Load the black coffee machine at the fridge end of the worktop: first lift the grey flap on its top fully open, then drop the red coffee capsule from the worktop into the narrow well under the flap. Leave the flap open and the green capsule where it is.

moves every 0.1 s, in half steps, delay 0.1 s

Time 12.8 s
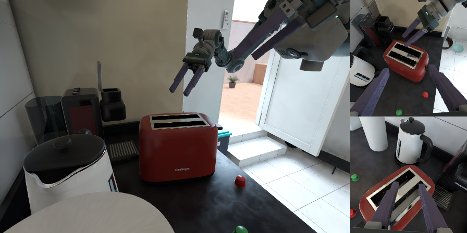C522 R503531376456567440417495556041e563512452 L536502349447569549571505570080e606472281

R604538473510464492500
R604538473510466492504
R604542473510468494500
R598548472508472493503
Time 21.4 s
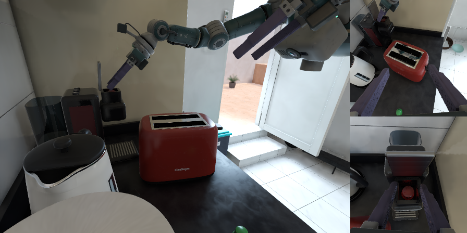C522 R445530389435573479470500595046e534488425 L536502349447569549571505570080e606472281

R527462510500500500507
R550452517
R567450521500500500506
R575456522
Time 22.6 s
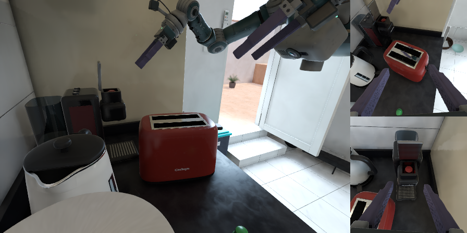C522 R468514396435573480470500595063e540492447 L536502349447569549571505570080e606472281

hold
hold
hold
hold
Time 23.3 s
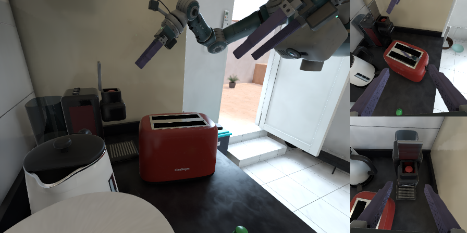C522 R468514396435573480470500595065e540492447 L536502349447569549571505570080e606472281

done
